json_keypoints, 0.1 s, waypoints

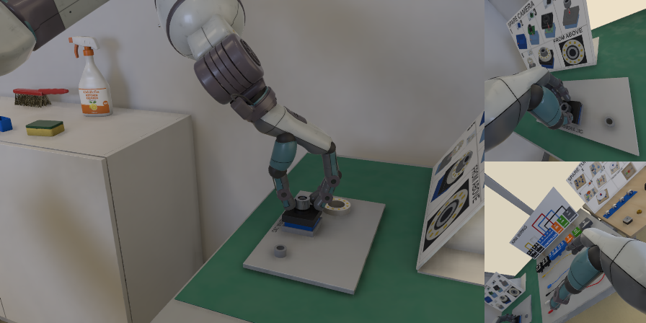R 700 -41 282, -9 93 -36, 93 -5 -36, 119, tips 21 -14 152, 30 130 154, 6 130 155. L 479 634 65, 1 -1 -100, -50 -86 1, 28, tips 21 -34 153, 34 -82 154, 9 -82 154. Camera 942 123 406, -72 59 -37, 64 76 -4
{"right": {"points": [710.8, -152.4, 325.0, 635.3, -37.5, 307.2, 764.6, -44.4, 256.7], "thumb": [21.3, -13.6, 151.9], "index": [30.0, 129.6, 153.6], "middle": [5.7, 130.2, 154.5]}, "left": {"points": [477.9, 635.7, 185.0, 467.0, 613.5, 65.1, 491.1, 655.1, 64.9], "thumb": [20.9, -33.6, 153.0], "index": [34.1, -82.3, 154.5], "middle": [9.0, -81.8, 154.1]}}

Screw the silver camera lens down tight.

{"right": {"points": [711.6, -152.4, 324.3, 636.1, -37.5, 306.7, 765.4, -44.3, 256.0]}, "left": {"points": [477.8, 633.9, 184.5, 483.0, 610.1, 64.6, 473.3, 657.4, 64.5], "thumb": [20.5, -32.8, 153.0], "index": [33.2, -82.5, 154.8]}}
